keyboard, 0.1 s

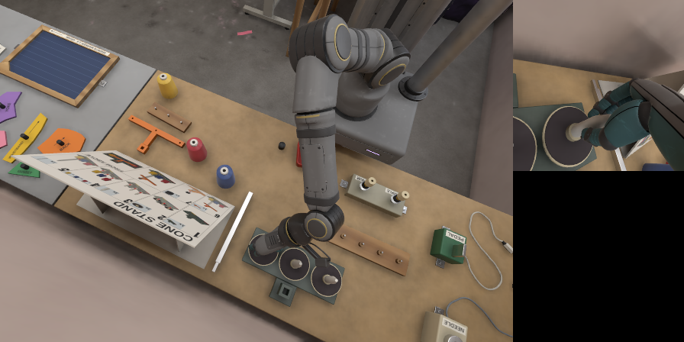R 57 683 50, 0 100 0, -97 0 -25, 13, tips 13 27 104, 18 52 105, 4 52 106. Base. Camera 761, 5 93 36, 100 -5 0

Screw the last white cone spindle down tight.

> f1 e3 x13 thumb 0 2 -1 index 0 -1 -1 middle 0 -2 0
